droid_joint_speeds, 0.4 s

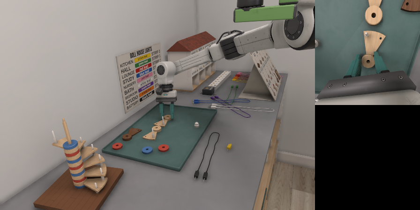R joints 52 77 -107 48 -77 74 -116, 875 -206 29, -7 20 -98, 94 34 0, 38. Torso joints 407. Base. Camera 351 672 509, 51 -77 -38, -85 -51 -10

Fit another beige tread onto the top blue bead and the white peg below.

[0.11, 0.27, 0.08, 0.42, 0.05, 0.13, 0.40, 0.68, 0.000, 0.000, 0.000, 0.000]
